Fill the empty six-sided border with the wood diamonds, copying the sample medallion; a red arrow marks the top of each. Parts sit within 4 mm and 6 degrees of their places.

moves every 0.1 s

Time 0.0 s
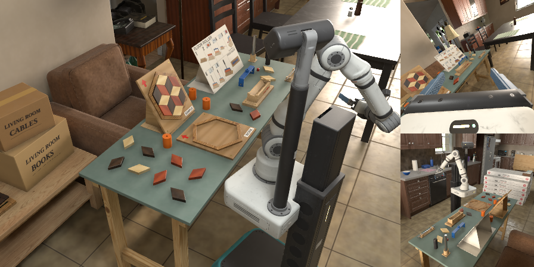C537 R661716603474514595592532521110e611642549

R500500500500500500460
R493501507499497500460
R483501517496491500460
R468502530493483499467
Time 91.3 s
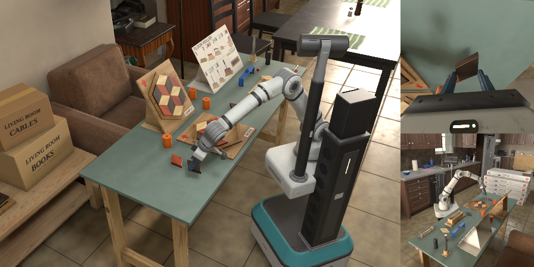C537 R493781570458589517462500408050e590700605

R534499560500504499500
R534499560500503499500
R533499560501503500500
R533499560501504500500
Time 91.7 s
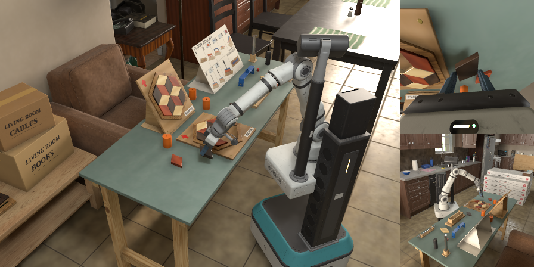C537 R506781595459589519458500409050e603690619

R533500560500504500500
R533501561500504499500
R533502561501504499500
R532503558501504499500
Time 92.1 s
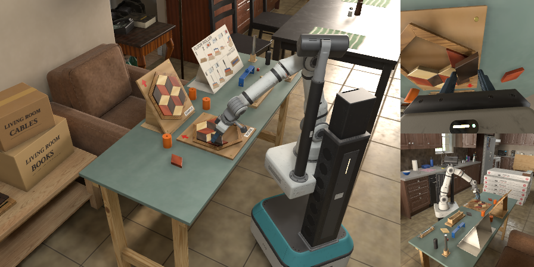C537 R519782620461590521453500412050e617684629

R526504548
R519505535500502500500
R511507520
R506507509
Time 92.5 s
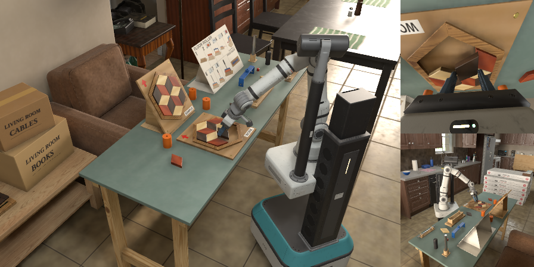C537 R525785633461590522451500413050e625682634

R501505502
hold
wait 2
R500501500
R500502501
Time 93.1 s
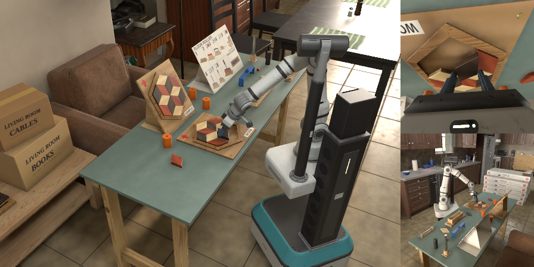C537 R525786633461590522451500413050e624682634

R500504501
R500504500
R499505500
R498505500
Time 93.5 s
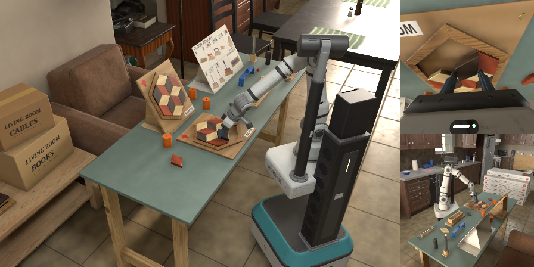C537 R525787633461590522451500413050e623682634

R497505500
R498505500
R499504500
R500503500
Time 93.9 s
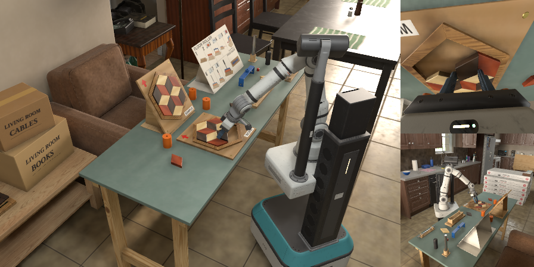C537 R524789633461590522451500413050e621683634

R499502500500500500510
R499501500500500500508
hold
hold
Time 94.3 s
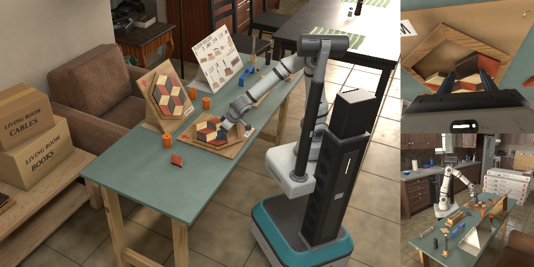C537 R524790633461590522451500413058e620683633

hold
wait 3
R500493500
R499486498500500500510
R490482492
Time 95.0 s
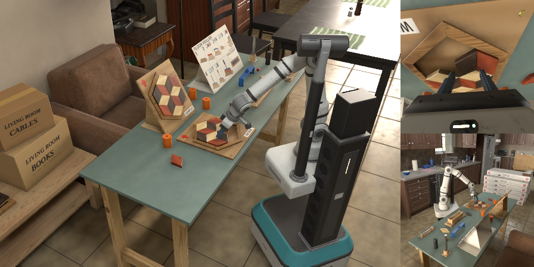C537 R524786632461590522451500413058e622682634

R478483484
R462489473
R452494465
R446498460499501499500
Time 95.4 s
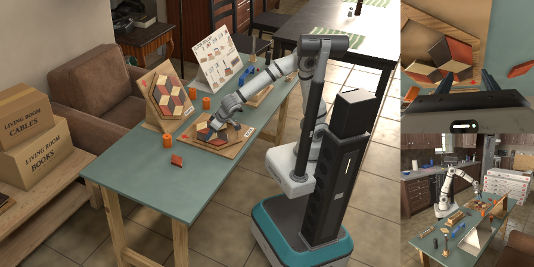C537 R508782621462590522451500413068e612685630

R445499459
R445500459
R445501459
R445502460500500500500
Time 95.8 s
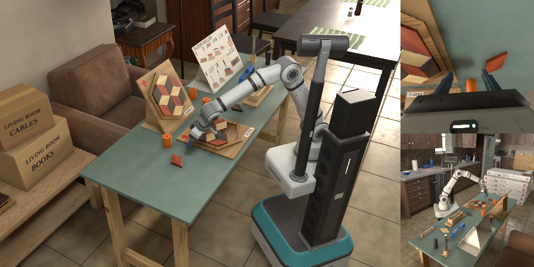C537 R487782604463590522450500414068e592694621

R447504461
R457508468499501500500
R469510477
R483510489
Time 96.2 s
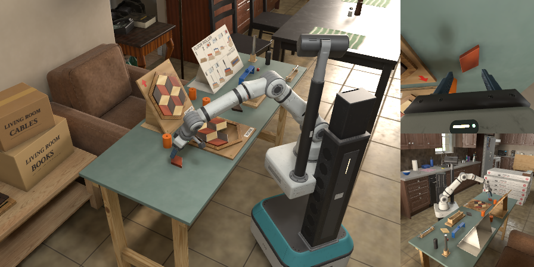C537 R471785592464591521449500414068e577707612

R493510495
hold
hold
hold
hold
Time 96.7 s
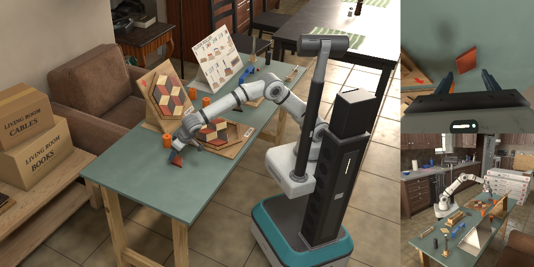C537 R470787591464591521449500414068e575709611

R500500500
R500504500
R500510501
R500513501500500500494
R500513501
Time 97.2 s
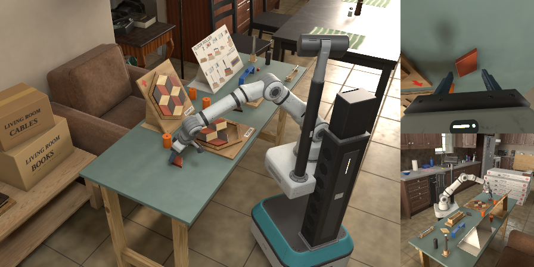C537 R470791591464591521449500414068e574710611

R500509501
R500506500
hold
R501501500
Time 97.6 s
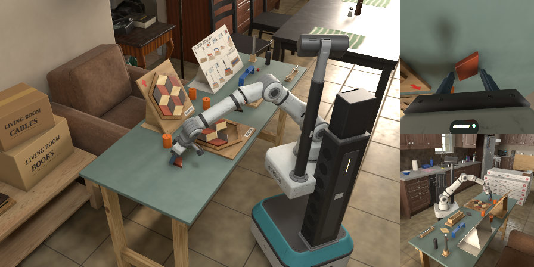C537 R470793591464591521449500414062e573711611

R500500500500500500478
R500500500
hold
hold
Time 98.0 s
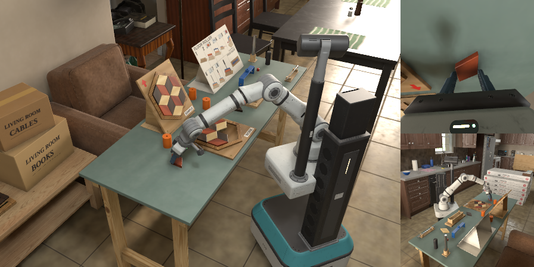C537 R470793591463591521449500414050e573711611

hold
hold
R500494500
R501488501
R506478505500497500500
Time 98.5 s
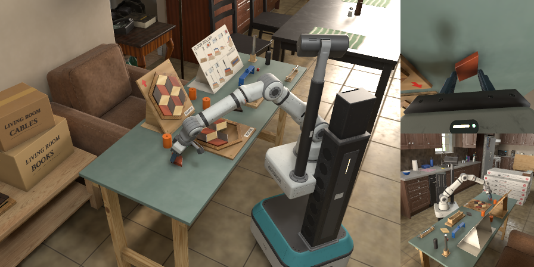C537 R471791591464591521449500414050e574710611

R513473511500493500500
R528475524500486500500
R542483535500479500500
R551490542500475499500
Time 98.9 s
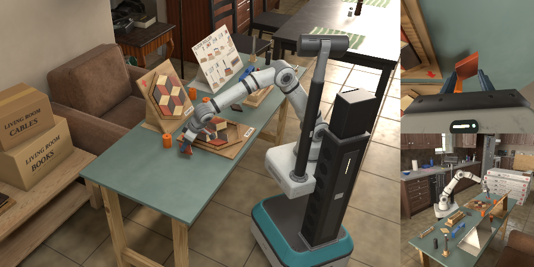C537 R483782602459590513470500405050e587698619

R552494541500475499500
R550498540500476499500
R548499539500477499500
R545499536500478499500
